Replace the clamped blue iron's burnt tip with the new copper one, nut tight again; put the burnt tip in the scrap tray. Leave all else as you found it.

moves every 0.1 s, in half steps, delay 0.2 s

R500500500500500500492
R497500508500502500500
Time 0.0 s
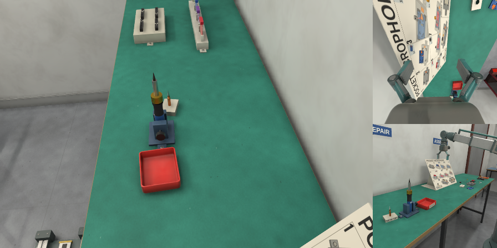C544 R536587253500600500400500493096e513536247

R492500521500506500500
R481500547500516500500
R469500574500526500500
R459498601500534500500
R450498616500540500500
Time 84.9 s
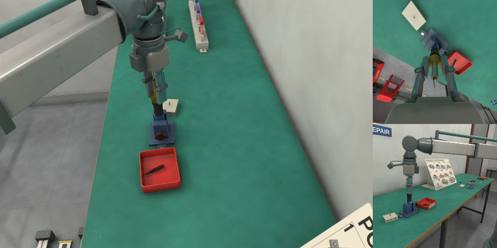C544 R478620398500600500570500429027e464563377

R500500500500636500500
R500500500500638500500
R500500500500640500500
R500500500500640500500
R500500500500640500500
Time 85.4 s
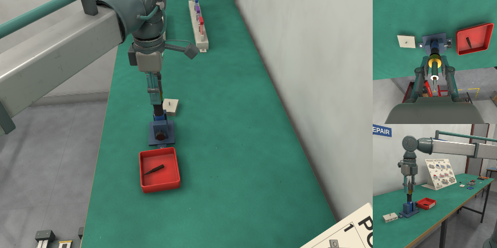C544 R478620398500600500485500401027e464563377

R500500500500640500500
R500500500500640500500
R500500500500640500500
R500500500500640500500
R500500500500640500500
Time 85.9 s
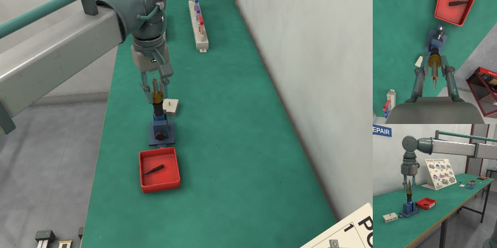C544 R478620398500600500407500464027e464564377

R500500500500640500500
R500500500500640500500
R500500500500640500500
R500500500500640500500
R500500500500640500500
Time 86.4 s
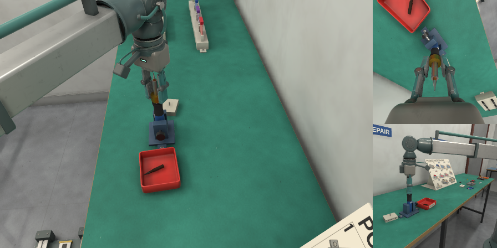C544 R478620398500600500422500562027e464564377

R500500500500640500500
R500500500500640500500
R500500500500640500500
R500500500500640500500
R500500500500640500500
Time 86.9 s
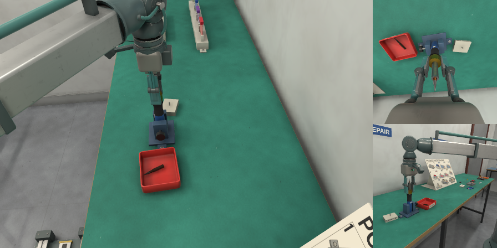C544 R478620398500600500515500599027e464564377

R500500500500640500500
R500500500500640500500
R500500500500640500500
R500500500500640500500
R500500500500632500510
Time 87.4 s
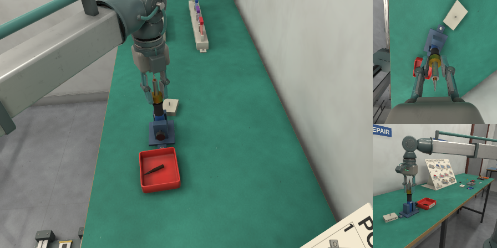C544 R478620398500600500593500537027e464564377

R500500500500594500508
hold
R500500500500516500500
R500500500500496500500
R500500500500454500500
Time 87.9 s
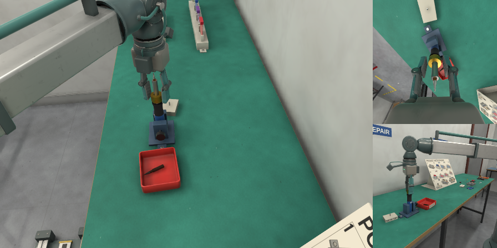C544 R478620398500600500594500466035e464564377

R500500500500410500500
R500500500500376500500
R500500500500364500500
R500500500500360500500
R500500500500360500500
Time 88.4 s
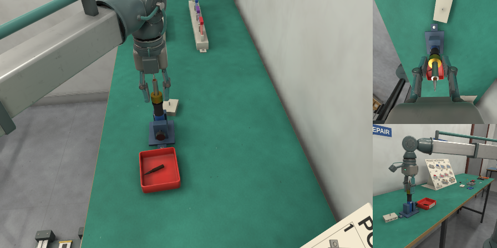C544 R478620398500600500598500517035e464564377

R500500500500360500500
R500500500500360500500
R500500500500360500500
R500500500500360500500
R500500500500360500500
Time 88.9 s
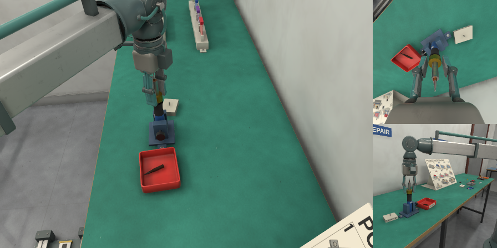C544 R478620398500600500534500594035e464564377

R500500500500362500500
R500500500500362500500
R500500500500360500500
R500500500500360500500
R500500500500360500500
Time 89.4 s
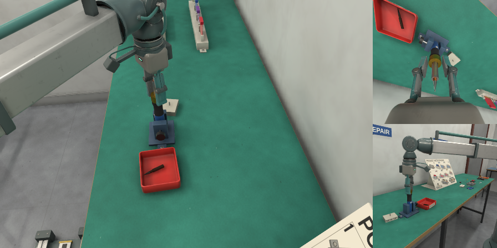C544 R478620398500600500436500577035e464564377

R500500500500360500500
R500500500500360500500
R500500500500360500500
R500500500500360500500
R500500500500360500500
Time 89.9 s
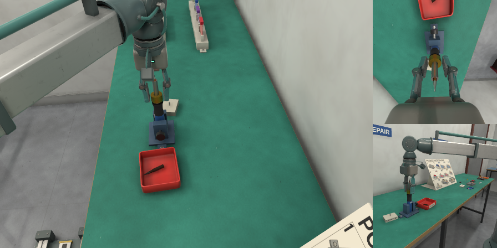C544 R478620398500600500401500483035e465564377

R500500500500360500500
R500500500500360500500
R500500500500360500500
R500500500502360499500
R500500500502360499500
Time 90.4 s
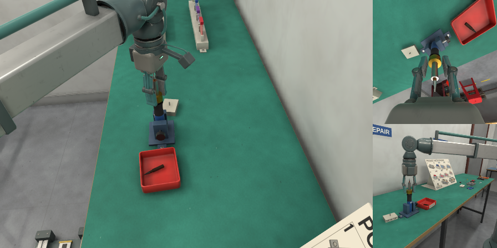C544 R478620398500600500465500406035e465564377

R500500500500362500500
R500500500500368500500
R500500500500406500500
hold
hold
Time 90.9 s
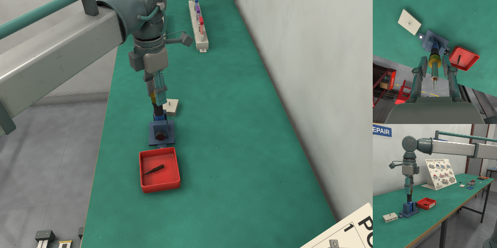C544 R478620398500600500561500421035e464564377

R500500500500498500483
R500500500500500500500
hold
hold
hold
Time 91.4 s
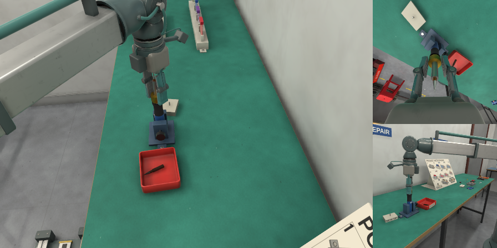C544 R478620398500600500571500429028e464564377

hold
hold
hold
R500500500500546500500
R500500500500592500500
R500500500500628500500
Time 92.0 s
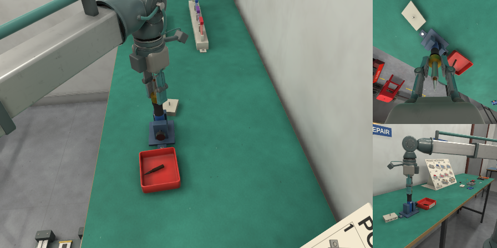C544 R478620398500600500570500429027e464564377

R500500500500636500500
R500500500500640500500
R500500500500640500500
R500500500500640500500
R500500500500640500500
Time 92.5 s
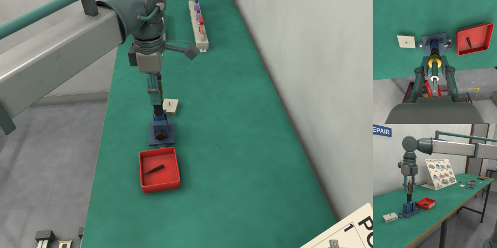C544 R478620398500600500484500401027e464564377

R500500500500640500500
R500500500500640500500
R500500500500640500500
R500500500500640500500
R500500500500640500500
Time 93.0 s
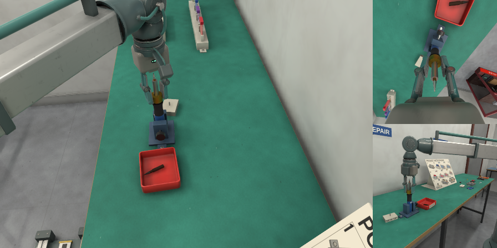C544 R478620398500600500407500464027e464564377

R500500500500640500500
R500500500500640500500
R500500500500640500500
R500500500500640500500
R500500500500640500500
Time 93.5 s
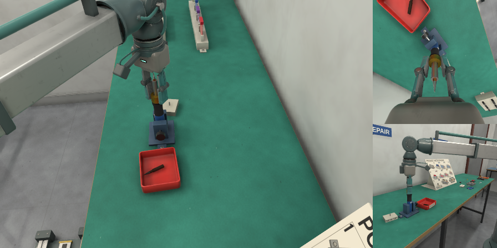C544 R478620398500600500422500563027e464564377

R500500500500640500500
R500500500500640500500
R500500500500640500500
R500500500500640500500
R500500500500640500500
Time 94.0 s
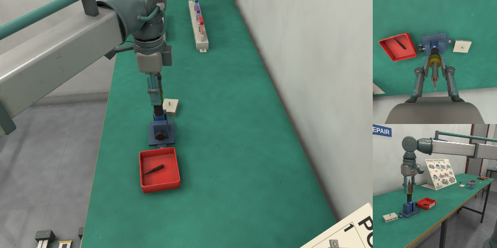C544 R478620398500600500515500599027e464564377

R500500500500640500500
R500500500500640500500
R500500500500640500500
R500500500500640500500
R500500500500632500510
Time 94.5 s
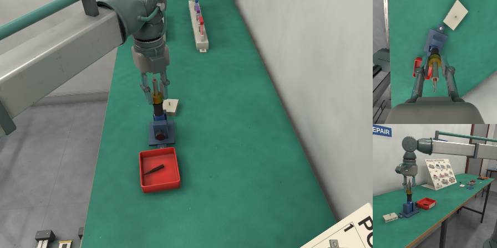C544 R478620398500600500593500537027e464564377

R500500500500594500508
hold
hold
R500500500500496500500
R500500500500458500500
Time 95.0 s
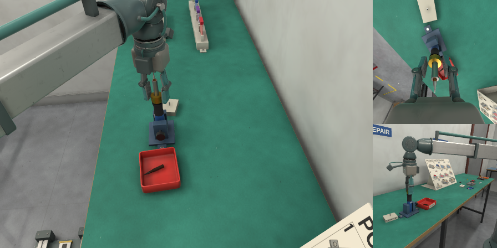C544 R478620398500600500594500466035e464564377

R500500500500418500500
R500500500500388500500
R500500500500378500500
R500500500500374500500
R500500500500374500500
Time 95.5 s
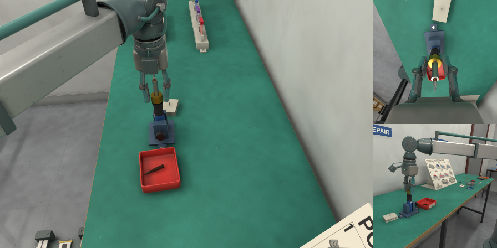C544 R478620398500600500599500513035e465564377

R500500500500374500500
R500500500500374500500
R500500500500374500500
R500500500500372500500
R500500500500372500500
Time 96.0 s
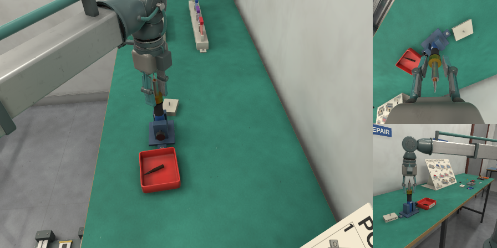C544 R478620398500600500548500588035e464564377

R500500500500374500500
R500500500500374500500
R500500500500374500500
R500500500500374500500
R500500500500374500500
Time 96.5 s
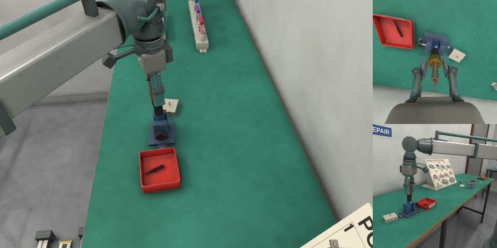C544 R478620398500600500457500590035e464564377

R500500500500374500500
R500500500500380500500
R500500500500414500500
hold
hold
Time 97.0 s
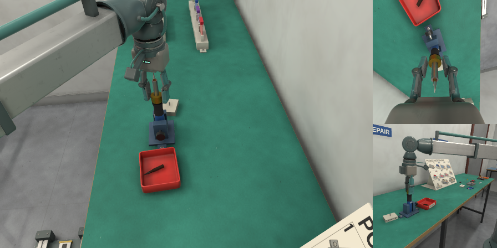C544 R478620398500600500402500520035e464564377

R500500500500498500482
hold
hold
hold
hold
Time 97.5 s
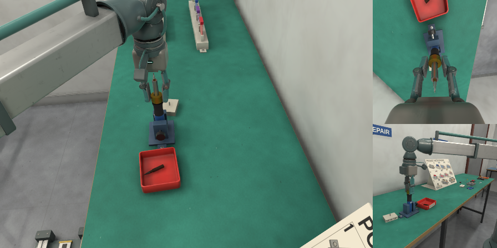C544 R478620398500600500400500509028e464564377

hold
hold
hold
R500500500500544500500
R500500500500588500500
R500500500500620500500
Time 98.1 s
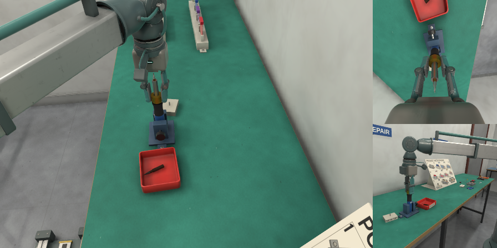C544 R478620398500600500400500509027e464564377

R500500500500628500500
R500500500500630500500
R500500500500632500500
R500500500500632500500
R500500500500632500500
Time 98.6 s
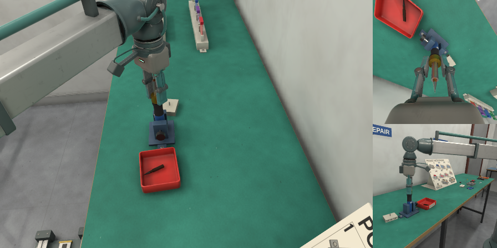C544 R478621398500600500436500577027e464564377

R500500500500632500500
R500500500500630500500
R500500500500622500500
R500500500500610500500
R500500500500594500500
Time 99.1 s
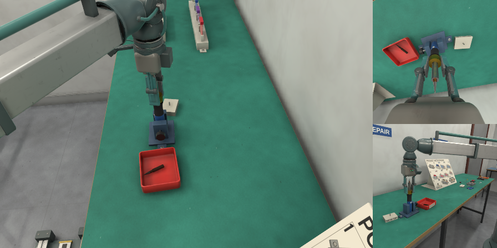C544 R478621398500600500529500596027e464564377

R500500500500580500500
R500500500500566500500
R500500500500554500500
R500500500500542500500
R500500500500530500500
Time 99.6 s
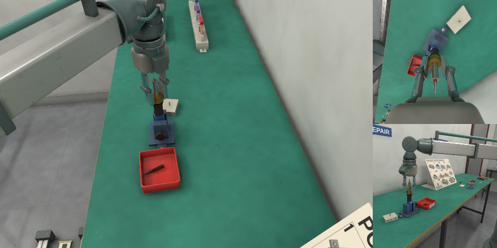C544 R478621398500600500583500556028e464564377

R500500500500518500500
hold
hold
hold
R500500500500510500500
